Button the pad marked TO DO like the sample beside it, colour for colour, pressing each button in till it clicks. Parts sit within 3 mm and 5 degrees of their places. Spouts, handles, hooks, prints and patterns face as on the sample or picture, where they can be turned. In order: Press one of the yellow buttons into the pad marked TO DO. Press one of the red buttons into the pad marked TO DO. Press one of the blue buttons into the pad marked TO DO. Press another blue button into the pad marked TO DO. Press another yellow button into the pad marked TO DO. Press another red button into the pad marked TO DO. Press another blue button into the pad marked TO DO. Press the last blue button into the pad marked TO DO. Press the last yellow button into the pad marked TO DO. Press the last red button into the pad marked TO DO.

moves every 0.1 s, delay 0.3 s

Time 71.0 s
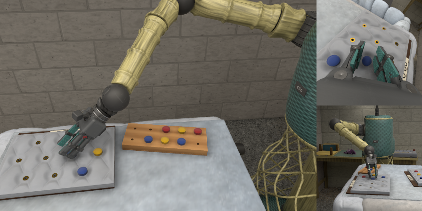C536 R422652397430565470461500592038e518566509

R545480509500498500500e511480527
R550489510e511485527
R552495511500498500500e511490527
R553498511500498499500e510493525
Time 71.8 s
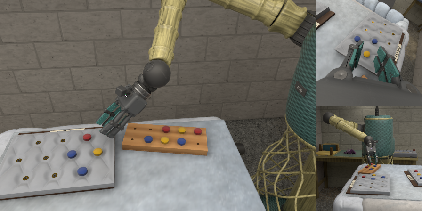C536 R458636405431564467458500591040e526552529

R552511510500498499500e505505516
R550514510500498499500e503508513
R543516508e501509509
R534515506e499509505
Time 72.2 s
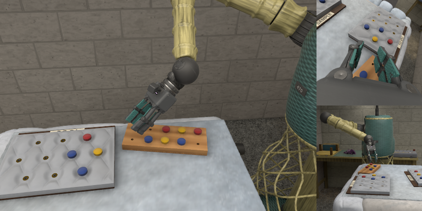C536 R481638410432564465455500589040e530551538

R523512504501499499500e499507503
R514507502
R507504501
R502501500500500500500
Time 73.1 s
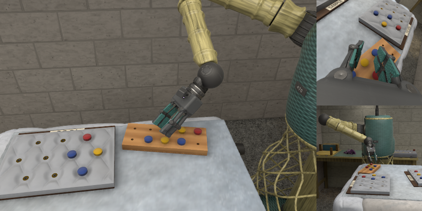C536 R501645415433565464453500588040e530556543

R500517499e495514497
R500515499e495514498
R500511499e497510499
R500506500
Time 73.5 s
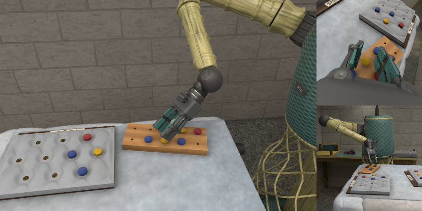C536 R501650414433565464453500588040e529559542

R501504500
hold
hold
R500500499500500500460
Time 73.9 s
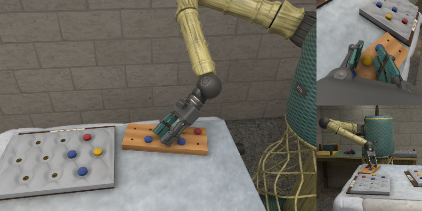C536 R501656414433565464453500588040e527564541

hold
hold
R500499500
hold
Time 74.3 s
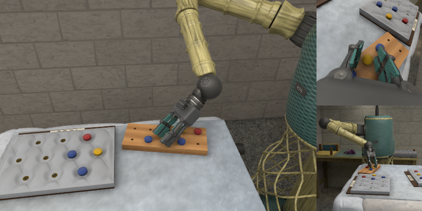C536 R501656414433565464453500588040e527564541

R500500500
hold
hold
hold
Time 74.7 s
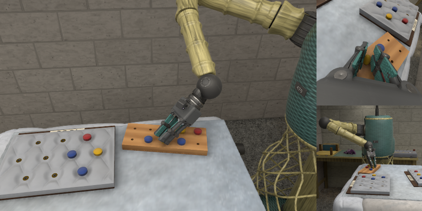C536 R501656414433565464453500588020e527564541

R500494500
R499488500
R495477499e505484503
R488469499e508477504
R475467499500501499500e509475503
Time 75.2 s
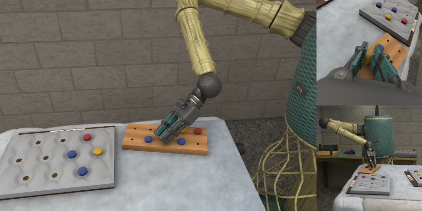C536 R500654414433565464453500588019e527563541

R462470499500502500500e508478501
R452477499500503500500e504484497
R447486499500503500500e500492494
R445492499500503500500e497498491
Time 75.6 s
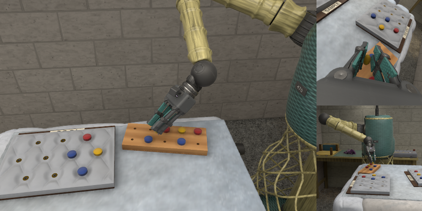C536 R495643414433565465453500589019e530554543

R445496500500503501500e495501489
R445499500500504501500e493503486
R445500500500504500500e492503483
R445501499500503500500e491506482
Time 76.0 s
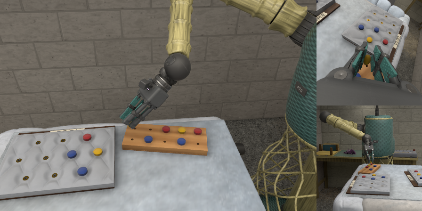C536 R469636413432566468458500591019e531550540

R445502499500503501500e490508480
R445504500500504501500e489510478
R446507499500504501500e489512477
R447511499500503501500e488515474
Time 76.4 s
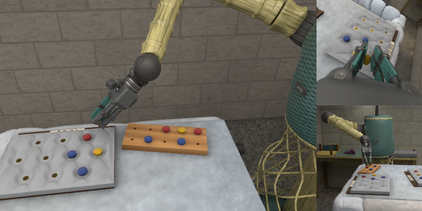C536 R444636413430566472463500593019e528551533

R449515499500502500500e488519474
R456516500500502500500e489519476
R465516500500502501500e490520479
R476512500
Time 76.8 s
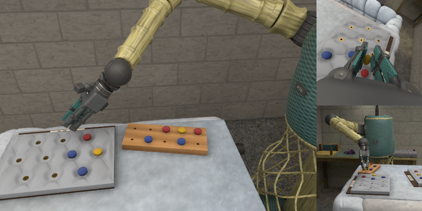C536 R420639413429566475467500594019e523555522

R487509500
R495504500
hold
hold
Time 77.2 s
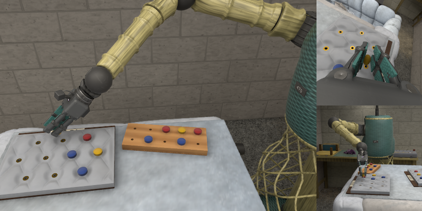C536 R406644413428565476469501595019e519563513

hold
hold
hold
R501500499
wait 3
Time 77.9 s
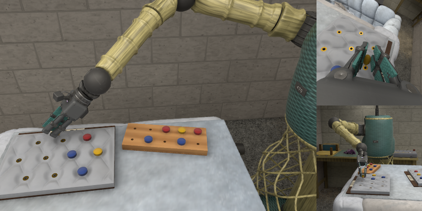C536 R406645413428565476469500595019e519564512

R503502502501500500500
R506505505
R507507506
R506510505
R504513503e499508504
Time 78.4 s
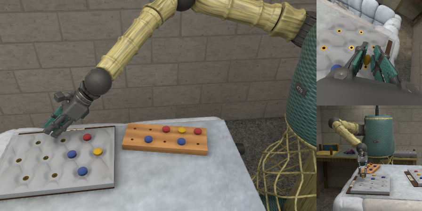C536 R407646413428565477469500595019e519564512

R501514502e498511502
R500513501e498509500
R500509500e499506500
R501507499
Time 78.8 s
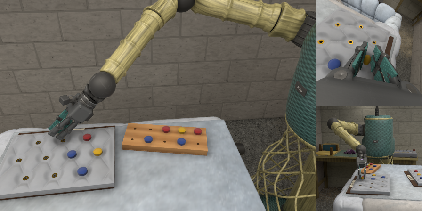C536 R409651415428566477469500595019e519565515

R501506499
hold
hold
R500507500
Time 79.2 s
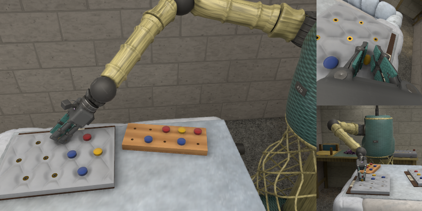C536 R409655415428565477469499595019e518568515

R500511500
hold
R499510499
R499504499
R499498499
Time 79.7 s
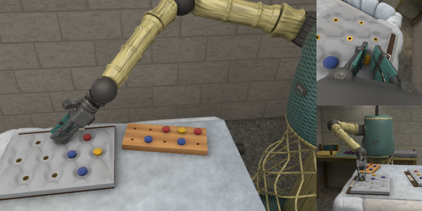C536 R409655416427565477469500595019e518569515

R499497499
hold
hold
R499498499
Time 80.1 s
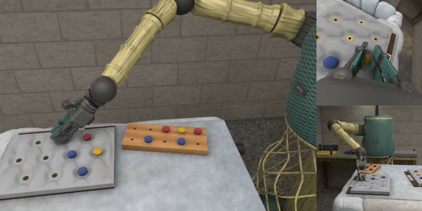C536 R409655416428566477469500595019e518568515

R499499499500500500515e500502501
Re499505501
R500500499
hold
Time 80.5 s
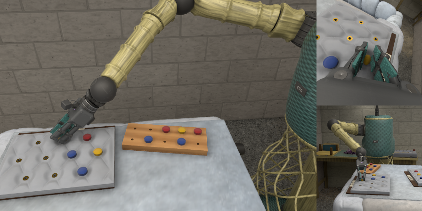C536 R409655416428566477469500595019e518568514

hold
R500497500
R501491500
R504480500
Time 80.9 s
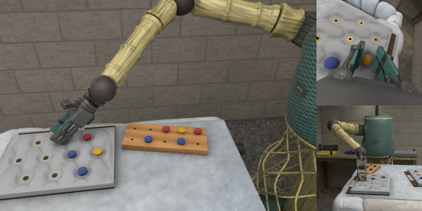C536 R409655415428566477469500595034e518569515

R511471500500499500506
R523467501500496500500e510475519
R534469502500494500500e513476527
R543476504500493500500e515478532
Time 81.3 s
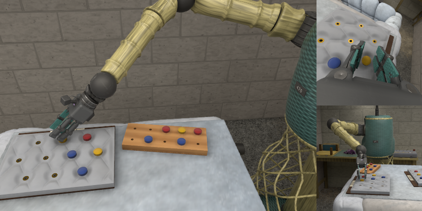C536 R410649416428565477469500595034e519566516

R549484504500491499500e515482532
R551490504501490499500e516485533
R552495504501490499500e515490531
R553497503500489499500e516492532
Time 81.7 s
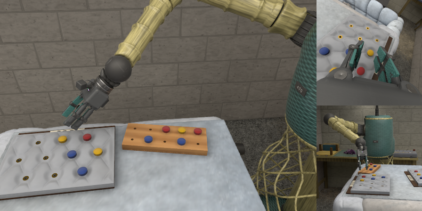C536 R426637417430565470460500592040e524555526

R553499504500488499500e516494530
R553499504500488499500e516494529
R553500504500487499500e516494527
R553500503500487499500e517494526
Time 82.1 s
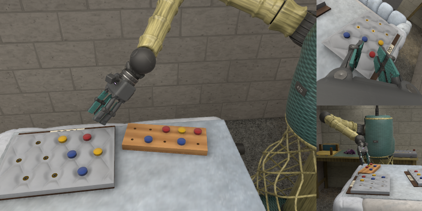C536 R449635419436566460446499584040e531550540

R553500503500487499500e517495524
R554501504500487499500
R553502504500488499500
R553503504500488499500e515497520
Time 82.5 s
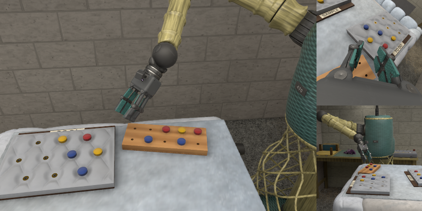C536 R472634421445566449432499573040e538548553

R553504504501488499500e514499519
R553507504501489499500e512500517
R553509504500490499500
R552512503500490499500
